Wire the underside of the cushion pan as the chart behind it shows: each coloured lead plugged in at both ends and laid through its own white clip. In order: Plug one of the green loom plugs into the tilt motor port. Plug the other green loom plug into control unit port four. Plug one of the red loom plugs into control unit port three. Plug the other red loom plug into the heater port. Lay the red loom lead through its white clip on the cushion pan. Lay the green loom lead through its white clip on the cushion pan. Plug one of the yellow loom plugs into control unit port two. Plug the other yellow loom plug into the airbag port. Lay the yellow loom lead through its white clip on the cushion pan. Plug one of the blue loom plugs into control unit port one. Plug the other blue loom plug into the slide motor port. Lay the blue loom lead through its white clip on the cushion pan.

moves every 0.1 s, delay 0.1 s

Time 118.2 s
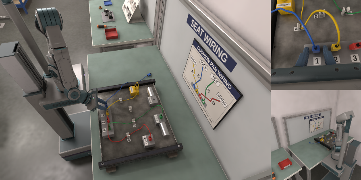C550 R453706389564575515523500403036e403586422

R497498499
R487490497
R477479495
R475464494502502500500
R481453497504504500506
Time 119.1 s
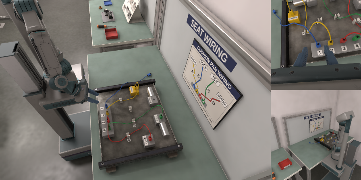C550 R445682388565575516512511401042e375580436

R543482537527526505500
R547489542529528506500
R549494544530529506500
R549497545530530506500
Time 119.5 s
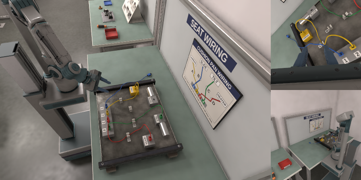C550 R462674403565574520476545414042e371580440

R549499546531529507500
R549500546531529508500
R549501545531529508500
R549501545531529508500
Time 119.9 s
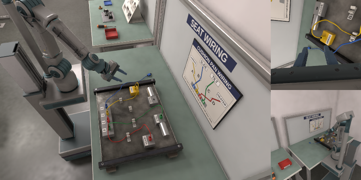C550 R485673425566571525438570465042e383581439

R548504546531528509500
R546509547531528509500
R542517547531527510500
R537525547531527510500
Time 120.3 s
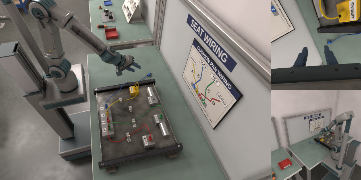C550 R505676445567568529426562525042e399583440

R530534545530527511500
R524541543530526511500
R518546540529525511500
R515549537526522511500
